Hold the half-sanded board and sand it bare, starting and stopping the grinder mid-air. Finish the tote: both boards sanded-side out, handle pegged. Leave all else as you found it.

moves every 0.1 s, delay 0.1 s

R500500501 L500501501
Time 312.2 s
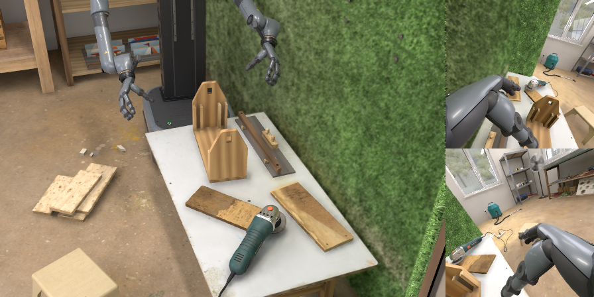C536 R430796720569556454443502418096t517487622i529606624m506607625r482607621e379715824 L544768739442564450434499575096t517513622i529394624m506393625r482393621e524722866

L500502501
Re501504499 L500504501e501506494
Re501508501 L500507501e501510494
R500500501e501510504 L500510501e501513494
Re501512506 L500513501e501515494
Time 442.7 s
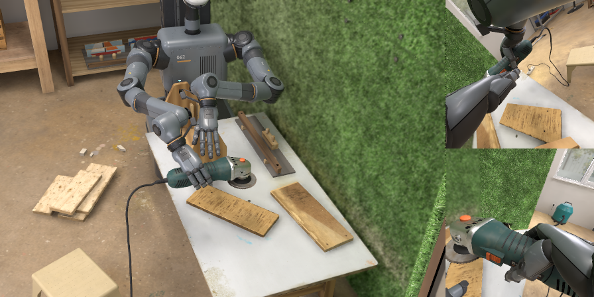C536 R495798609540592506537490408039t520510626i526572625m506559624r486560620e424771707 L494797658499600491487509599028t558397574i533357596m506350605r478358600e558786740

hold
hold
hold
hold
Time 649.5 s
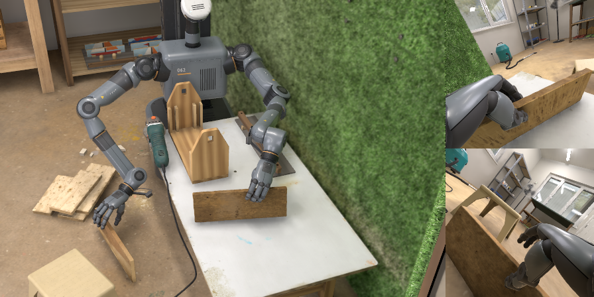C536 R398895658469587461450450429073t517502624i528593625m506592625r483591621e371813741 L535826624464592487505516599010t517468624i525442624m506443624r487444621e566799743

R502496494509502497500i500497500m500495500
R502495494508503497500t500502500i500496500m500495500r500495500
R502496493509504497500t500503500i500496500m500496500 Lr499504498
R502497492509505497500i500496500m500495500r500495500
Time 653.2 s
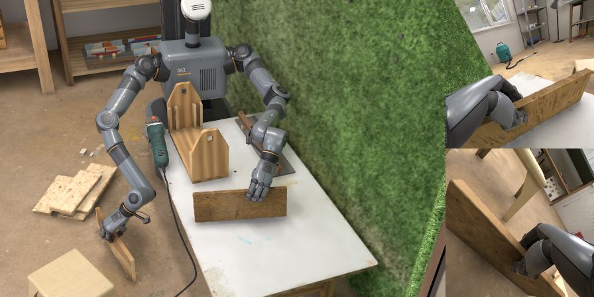C536 R403906649486596523415500447014t517529624i525560625m506560625r486559622e393818724 L535826624464592487505516599010t517469624i525442624m506443624r487444621e566799743

Rt501510498i500496499m500498499r500499500
Rt502525492i499490495m500495497r500498499
Rt504537485i499483492m500491496r500496499
Rt505536484i498480491m500490495r500495498
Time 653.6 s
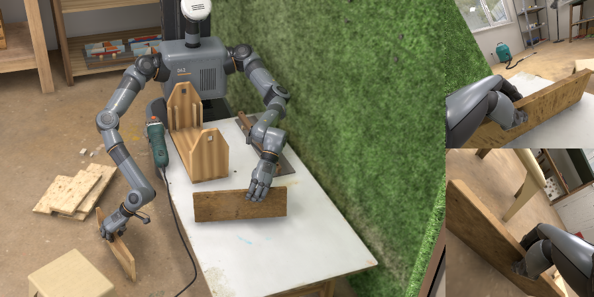C536 R403906649486596523415500447011t517530623i524558625m506558625r486559621e393818724 L535827624464592487505516599010t517469624i525442624m506443624r487444621e566799743

Rt505535484i498479491m500488495
Ri498479490
hold
Rm500488494
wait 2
R500497500 L500497500
R500494500e501494499 L500493500e500494500
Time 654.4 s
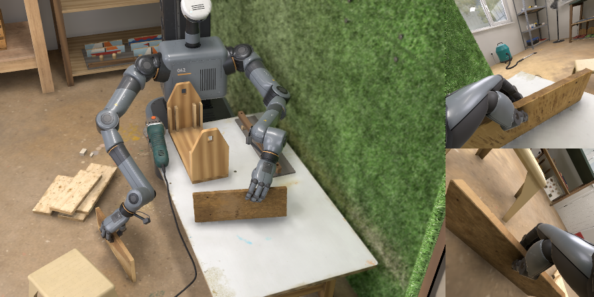C536 R403906649486596523415500447010t516532623i524557625m506558625r486559621e393818724 L535826624464592487505516599010t517469624i525442624m506443624r487444621e566799743

R500489500e502489499 L500489500e500490500
R500484499e501485499 L500484501e500486500
R500481500e500483499 L500483501e501484500
R500478500e500480499 L500479500e501480500
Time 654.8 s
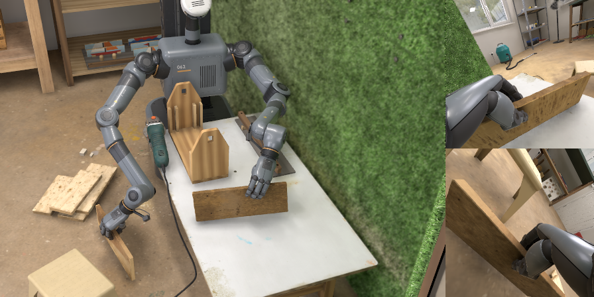C536 R403901649486596523415500447010t517532623i524558625m506558625r486558620e393814724 L535822624464593487505516599010t517469624i525441624m506443624r487444621e566795743

R500474499e500477499 L500475500e500478500
R500472499e499476499 L501472501e500476500
R500469500e498474500 L501470501e501475500
R500471500e498475500 L500471500e501475500
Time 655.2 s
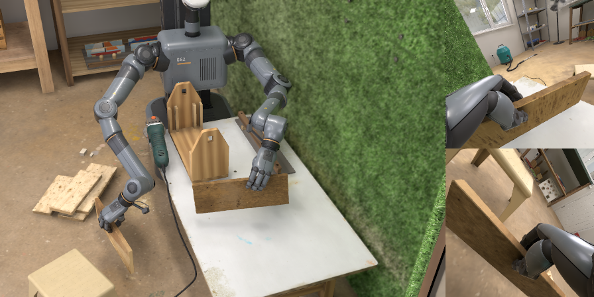C536 R403891649486596523415500447010t517532623i524558625m506558625r486558620e393805724 L535812624464593487505515599010t517469624i525441624m506443624r487444621e566786743

R500476500e500478499 L499475500e500477500
R501479500e501479499 L500478501e500479500
R501477500e501478499 L501477501e500479500
R500476500e501478500 L500476501e500478500
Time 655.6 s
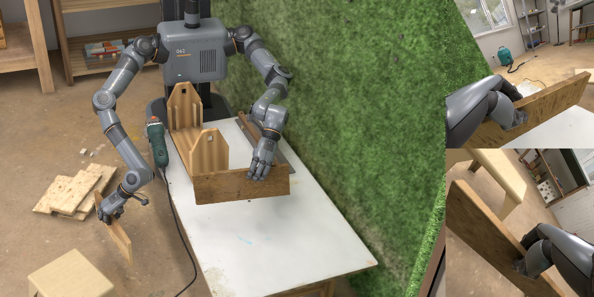C536 R403881649486596523415500447010t517532623i524558625m506558625r486558620e393795724 L535801624464593487505516599010t517469624i525441624m506443624r487444621e566776743

R500476500e500477500 L500476500e500477500
R500476500e500477499 L500476500e500477500
R500475500e500477499 L500475501e501477500
R500475500e500478500 L500475501e501477500
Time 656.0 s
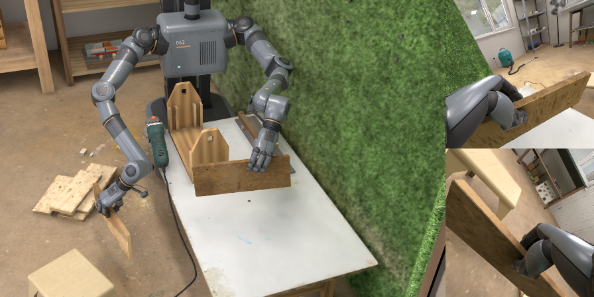C536 R403871648486596523415500447010t517532623i524558625m506558625r486558620e393785724 L535792624464593487505516599010t517469624i525441624m506443624r487444621e566766743

R500476500e500478500 L501476501e500478500
R500476500e500478499 L500477501e500478500
R500477500e500478499 L500478500e500478500
R500478500e501479499 L500477500e500479500
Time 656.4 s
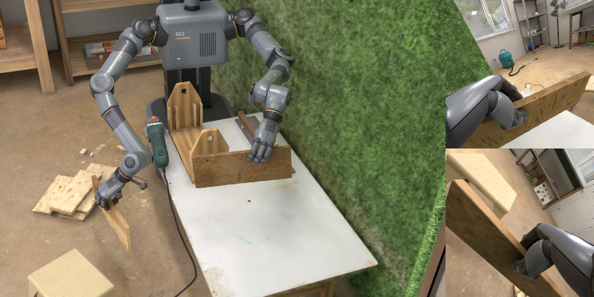C536 R403861648486596523415500447010t517532623i524558625m506558625r486558620e393775724 L535782624464593487505515599010t517469624i525441624m506443624r487444621e566756743

R500477500e500479500 L500476501e500479500
R500475500e500478500 L500475501e501478500
R500475500e500477500 L501475501e500477500
R500475501e500477499 L501475501e500477500
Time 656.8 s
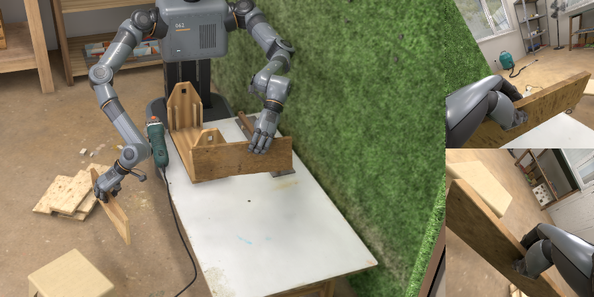C536 R403852648486596523415500447010t517532623i524558625m506558625r486558620e393766724 L535773624464593487505516599010t517469624i525441624m506443624r487444621e566747743

R500476501e500477499 L500476501e500477500
R500475500e500476499 L500475501e500476500
R500476500e501477499 L500475501e500477500
R500475500e501477499 L500475501e500477500
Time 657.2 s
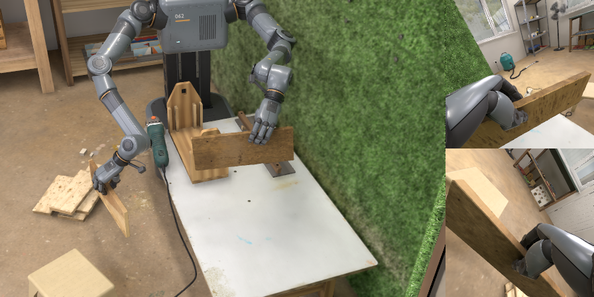C536 R403842648486596523415500447010t517532623i524558625m506558625r486558620e393756724 L535763624464593487505516599010t517469624i525441624m506443624r487444621e566737743

R500474500e500477500 L500475500e500476500
R500475500e500476499 L500475500e500476500
R500477501e500477499 L500476501e500478500
R500476500e500478500 L500477501e501478500
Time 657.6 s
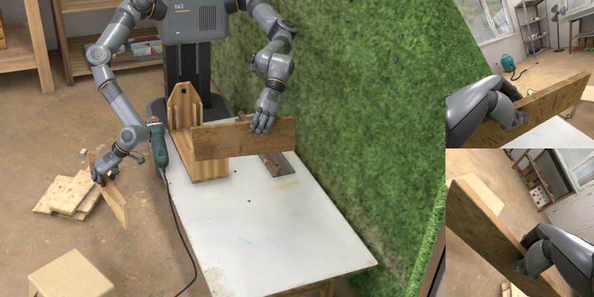C536 R403832649486596523415500447010t517532623i524558625m506558625r486558620e393746724 L535753624464593487505516599010t517469624i525441624m506443624r487444621e566727743

R500475500e500478500 L500476501e501478500
R500477500e501478499 L500476501e500478500
R500481501e503479499 L500480501e500479500
R500484500e503483499 L501485501e500483500
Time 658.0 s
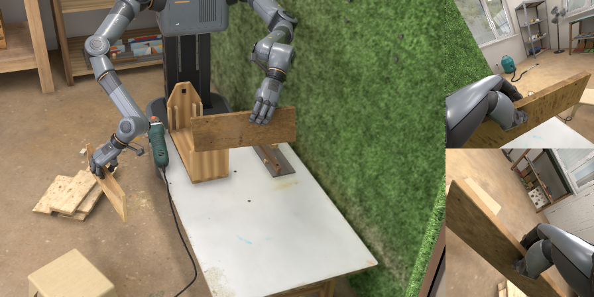C536 R403823648486596523415500447010t517532623i524558625m506558625r486558620e393737724 L535744624464593487505516599010t517469624i525441624m506443624r487444621e566718743

R500488500e502489500 L501489501e501490500
R500492500e500494500 L500492501e500494500
R500495501e499497499 Lt503465484i499518492r499503499e501498500
hold
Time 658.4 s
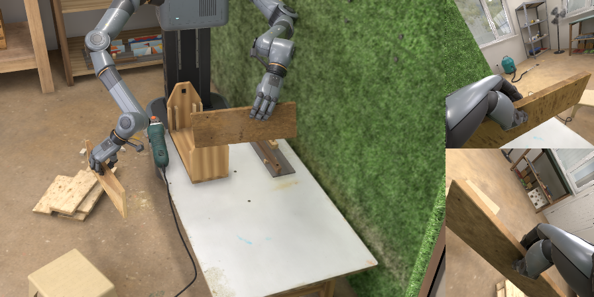C536 R403820648486596523415500447010t517532623i524558625m506558625r486558620e394732724 L535741624464593487505516599010t517469624i525441624m506443624r487444621e566713743

hold
hold
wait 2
R500496500 L501495500
R500492500e501494499 L500492500e500493500
